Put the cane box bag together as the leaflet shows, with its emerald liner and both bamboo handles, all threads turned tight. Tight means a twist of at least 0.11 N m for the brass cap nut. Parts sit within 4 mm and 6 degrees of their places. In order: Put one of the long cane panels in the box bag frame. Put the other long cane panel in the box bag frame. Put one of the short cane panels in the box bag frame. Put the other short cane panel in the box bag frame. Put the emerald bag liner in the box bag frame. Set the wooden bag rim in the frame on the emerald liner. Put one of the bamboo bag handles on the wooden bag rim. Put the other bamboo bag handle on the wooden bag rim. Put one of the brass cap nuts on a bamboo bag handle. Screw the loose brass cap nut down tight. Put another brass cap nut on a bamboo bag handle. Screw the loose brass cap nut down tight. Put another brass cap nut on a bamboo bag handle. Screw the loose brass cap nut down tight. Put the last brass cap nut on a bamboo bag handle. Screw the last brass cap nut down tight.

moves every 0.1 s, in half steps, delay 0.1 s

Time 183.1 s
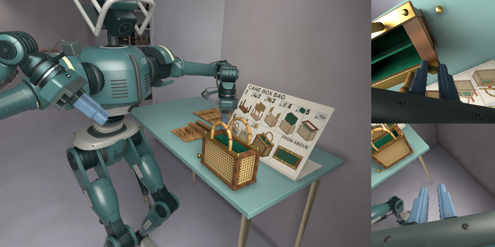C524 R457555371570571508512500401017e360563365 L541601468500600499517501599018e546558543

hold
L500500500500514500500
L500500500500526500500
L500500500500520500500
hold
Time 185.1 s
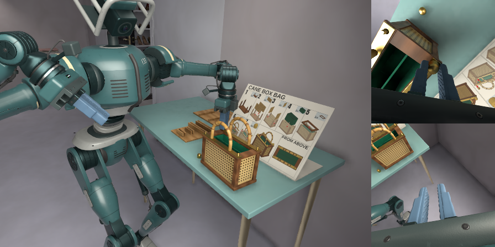C524 R457555371570571508512500401017e360563365 L541601468500600499556501583018e546558543

hold
hold
L500500500500512500500
L500500500500522500500
L500500500500516500500
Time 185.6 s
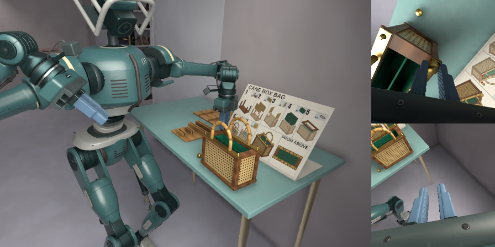C524 R457555371570571508512500401017e360563365 L541601468500600499564501576018e546558543

hold
hold
L500500500500500500510
L500500500500500500509
hold
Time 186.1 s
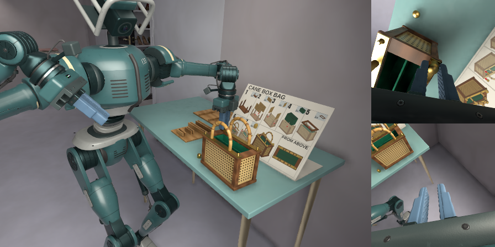C524 R457555371570571508512500401017e360563365 L541601468500600499570501572019e547558543

hold
hold
hold
L500488500500496500500
L501474503498486499500
L503462517494468501500
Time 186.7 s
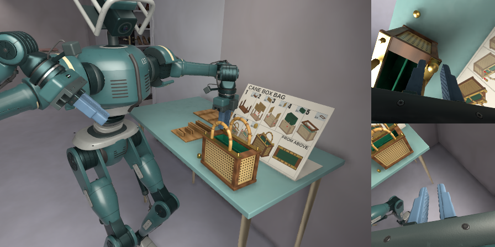C524 R457555371570571508512500401017e360563365 L541599468500600499568501574027e547558542

L509456537491450503509
L513466564484428506500
L518478584479414510500
L521486595476406515500
L522488596475406517500
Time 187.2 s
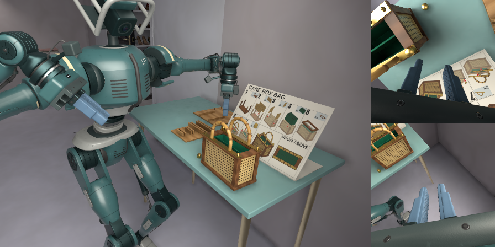C524 R457555371570571508512500401017e360563365 L544591484499599484513516598036e538553561

L522488596473406518500
L523486599474406521500e368462595
L525486600473406523500e368474573
L526488599472406524500e376482552
L525496596471410529500
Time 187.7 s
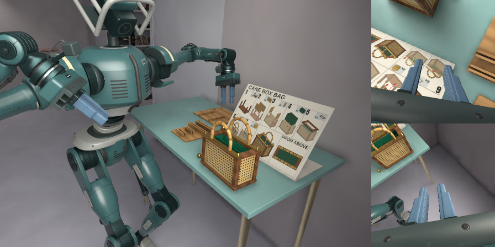C524 R457555371570571508512500401017e360563365 L551587510505591460429532563036e504543589

L525506593470412531500
L524524590468412529500
L523540588468418529500
L526552580469428525500e448512506
L532558574472440520500
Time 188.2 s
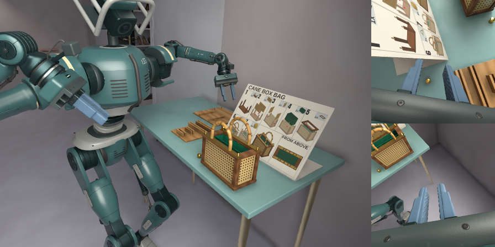C524 R457555371570571508512500401017e360563365 L557593535520580443402513483036e479540595

L543558565480458513500
L557554555487474506500
L574550544494486501500
L586546538498494499500
L589540528
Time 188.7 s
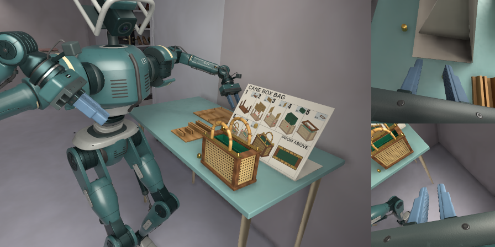C524 R457555371570571508512500401017e360563365 L573608550532573439411500454036e482547596

L587538517
L579534497
L569528479
L560524456
L551522441
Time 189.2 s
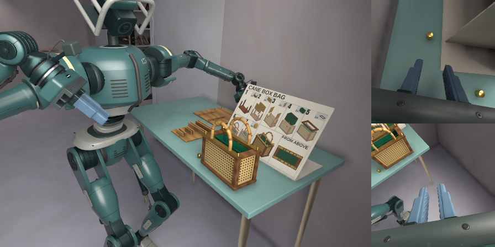C524 R457555371570571508512500401017e360563365 L594617550532572439411500454036e504551590

L547520433
L543518432
L537516441
L532514452
L521510468
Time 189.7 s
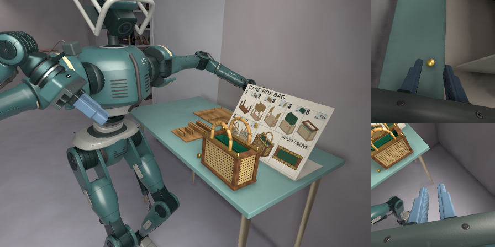C524 R457555371570571508512500401017e360563365 L606622533532573439411500454036e520551581

L510506481
L506502492
hold
hold
hold
L501508498
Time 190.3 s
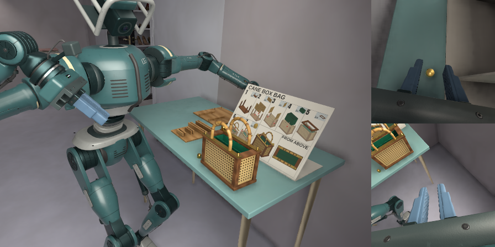C524 R457555371570571508512500401017e360563365 L608623529532573439411500454036e524552577

L501516498
L499528497
L501538498
L501540498
L500534500
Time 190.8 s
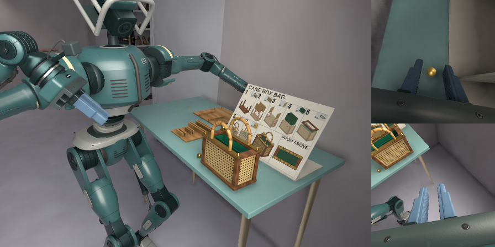C524 R457555371570571508512500401017e360563365 L609630529532573439411500454036e527552575

L500524500
L500516500
hold
hold
hold
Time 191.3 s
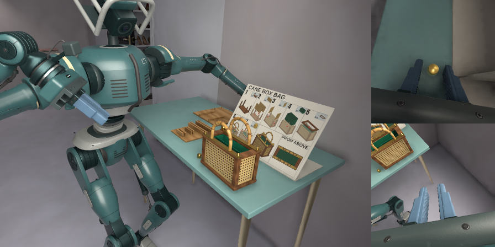C524 R457555371570571508512500401017e360563365 L609635529532573439411500454036e529554572

L500500500500500500465
hold
hold
hold
hold
hold
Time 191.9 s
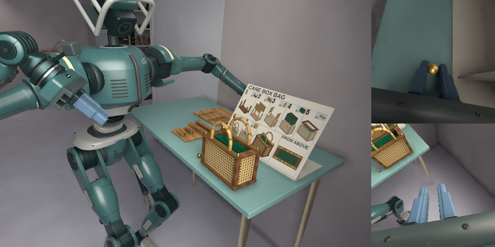C524 R457555371570571508512500401017e360563365 L609635529532573439411500454018e529554572

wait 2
L499490502
L497476505
L487462520
L475454538
L465454556
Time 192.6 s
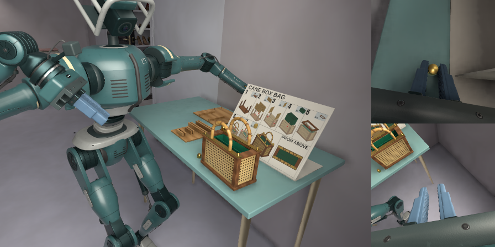C524 R457555371570571508512500401017e360563365 L607630530532573439411500454018e526552576

L457460568e433500547
L451462573e430506545
L449464569e430504540
L443464553
L437464537
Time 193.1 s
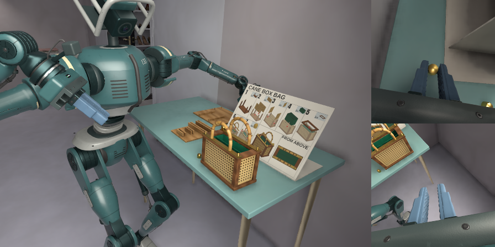C524 R457555371570571508512500401017e360563365 L596619548532573439412501453018e508552588

L431462514
L424462495
L420464480
L418464472499502502500e422480513
L420466461499506502500e432484508
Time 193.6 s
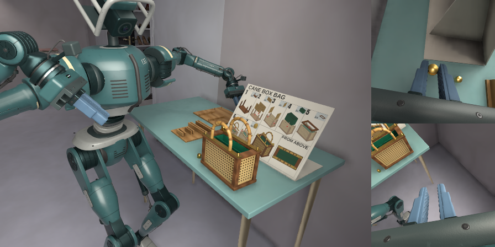C524 R457555371570571508512500401017e360563365 L576609551533573440412501453018e487547595

L425470450499510502500e445484504
L435476435499516502500e468484501
L445482423499522502500e487490501
L454484410498528499500
L457488402498532499500
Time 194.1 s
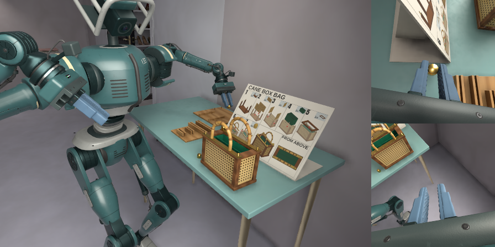C524 R457555371570571508512500401017e360563365 L557601536525573437407500464018e475543596

L459490399499534502500
L459490399499534502500
L459490399500534500500e564508490
L458490400500532500500e569512486
L460488401498532499500
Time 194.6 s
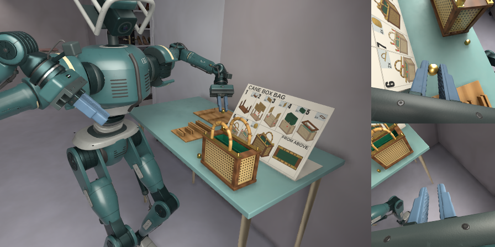C524 R457555371570571508512500401017e360563365 L546599509504573432400500494018e488543595

L460488401498534499500
L458490400500534500500
L458490400500532500500
L459490403500532500500
L461490407500532500500
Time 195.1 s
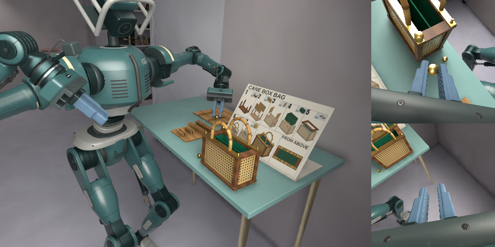C524 R457555371570571508512500401017e360563365 L534596482483573434403501525018e512547586

L468492419497528501500
L472494433497522501500
L481494456500514500500
L489496473500508500500
L494498487500504500500
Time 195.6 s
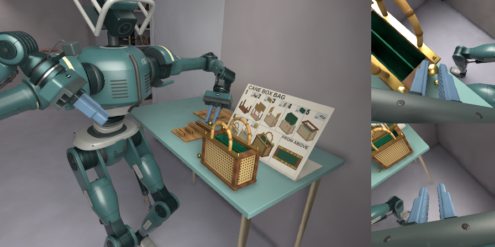C524 R457555371570571508512500401017e360563365 L526594462468573440412500547018e532552570

hold
hold
hold
L498502496
L494506491
L487508484e512498486
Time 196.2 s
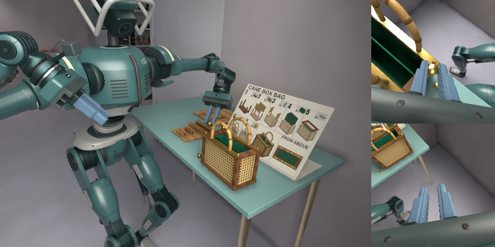C524 R457555371570571508512500401017e360563365 L525594460467573440412501548018e533553568

L484510480
L487508484
L491506492
L496502495
hold
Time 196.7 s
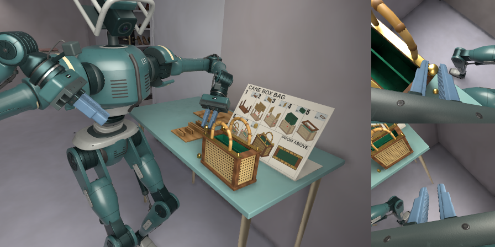C524 R457555371570571508512500401017e360563365 L522596456467573440412500548018e536553564

hold
L500500500
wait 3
L500504500
L500508500
L500510500
L499510502
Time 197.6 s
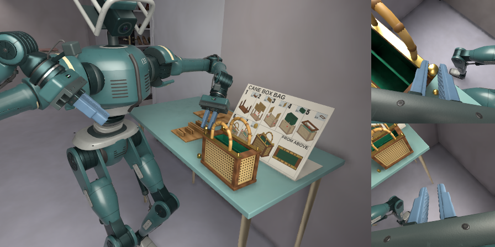C524 R457555371570571508512500401017e360563365 L522597456467573440412500548018e536554564

L499510502
L500510500
L500510500
L500508500
L500500500
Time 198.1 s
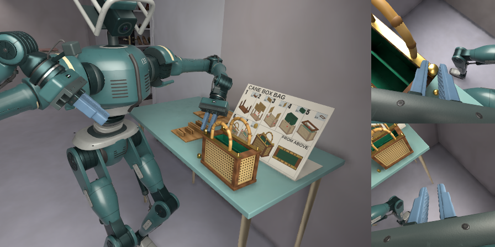C524 R457555371570571508512500401017e360563365 L522599456467573440413500548018e536554564

hold
hold
hold
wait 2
L500500500500500500510
L500500500498500499508
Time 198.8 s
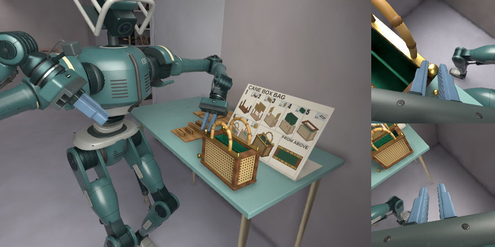C524 R457555371570571508512500401017e360563365 L522599456467573440413500548018e536554564

hold
hold
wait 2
L500500500506496499500
L500500500512492496500
L500500500521490494500
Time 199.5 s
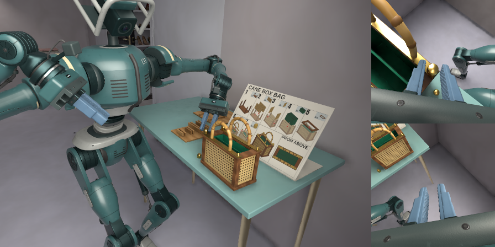C524 R457555371570571508512500401017e360563365 L522599456468574440412501547026e536554564

L500502500526486493500
L501502498527484492500
L502502501527484492500
L502500501527484492500
L502500501527484492500
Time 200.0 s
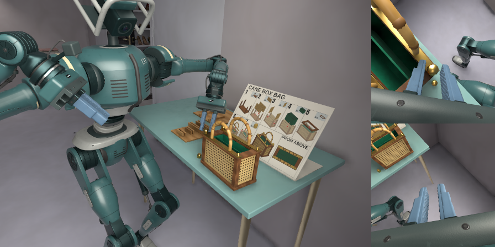C524 R457555371570571508512500401017e360563365 L522600456480587455407497535026e542553555

L502502501527484492500
L502502501529484493500
L502502501530484491500
L499502502528484490500
L499502502527484492500
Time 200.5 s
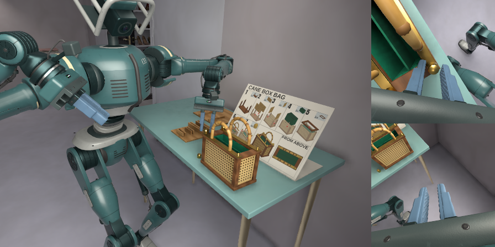C524 R457555371570571508512500401017e360563365 L522600456493597478402497520026e548550540

L501504503526484493500e510484445
L502502501522488493500
L500502500515486496500
L499502502507452500500
L499500502502416501500
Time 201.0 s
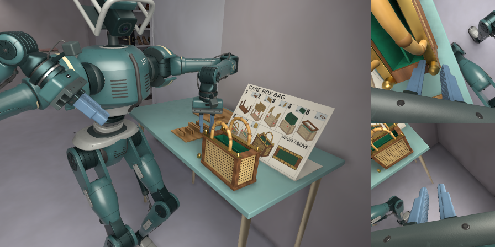C524 R457555371570571508512500401017e360563365 L522601457501600498400501505026e550547527

L500500500500398500500e499494497
L500500500500394500500
L500500500500394500500
L500500500500396500500
L500500500500396500500
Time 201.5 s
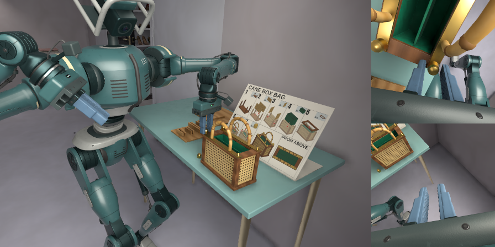C524 R457555371570571508512500401017e360563365 L522601457500600500434500425026e550547527

L500500500500394500500e500494500
L500500500500394500500
L500500500500394500500
L500500500500394500500
L500500500500402500500e498492499
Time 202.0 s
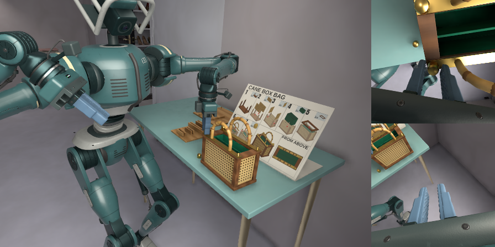C524 R457555371570571508512500401017e360563365 L522601457500600500526500403026e550546527

L500500500500440500500
L500498500500478500500
hold
hold
L500502500500502500489
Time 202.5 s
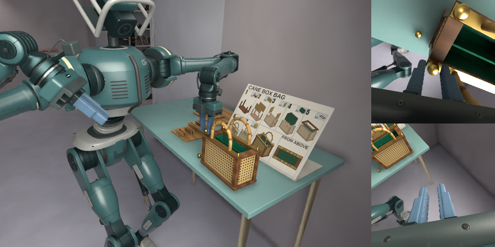C524 R457555371570571508512500401017e360563365 L522601457500600499567499426026e550545527

hold
hold
L500500500
L500500500500508500500
L500500500500548500495
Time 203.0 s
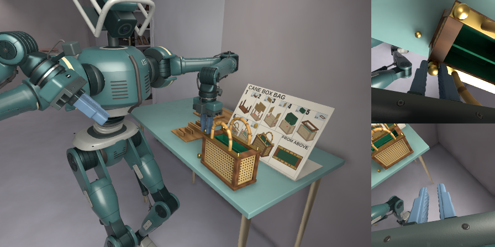C524 R457555371570571508512500401017e360563365 L522601457500600499567499425019e550545527

L500500500500594500500
L500500500500616500500
L500500500500620500500
L500500500500620500500e499496497
L500500500500620500500
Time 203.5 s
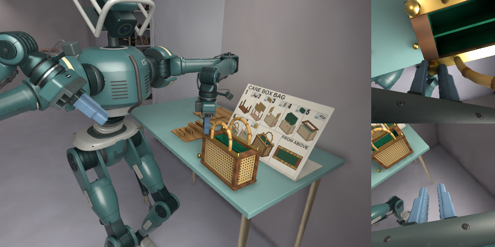C524 R457555371570571508512500401017e360563365 L522601457500600499492499400019e550547527

L500500500500620500500
L500500500500618500500
L499500502500618500500
L499500502500620500500e501498503
L502500501500620500500
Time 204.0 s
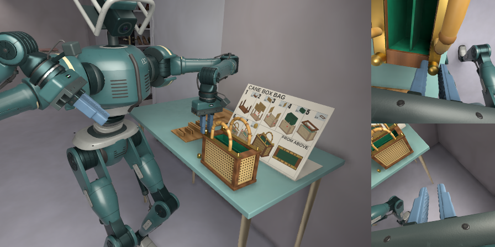C524 R457555371570571508512500401017e360563365 L522601457500600499407500463019e550547527

L502500501500620500500
L502500501500620500500
L502500501500618500500
L500498500500618500500
Re498500499 L500498500500620500500e501496498
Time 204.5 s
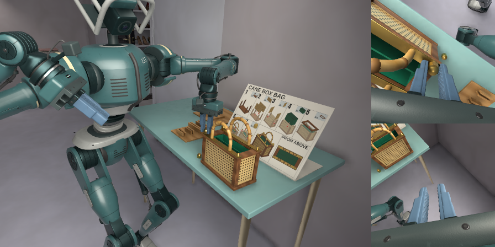C524 R457555371570571508512500401017e360563365 L522601457500600499426501568019e550548527

L500498500500620500500
L501498498500620500500
L501498498500620500500
L501498498500620500500e499496497
L500500500500620500500
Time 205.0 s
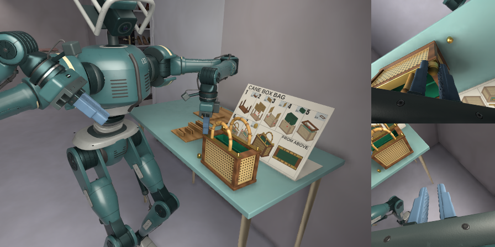C524 R457555372570571508512500401017e360563365 L522601457500600499529501596019e550549527

L501498498500612500510
L501498498500570500507
hold
L499502502500504500500
L499502502500492500500
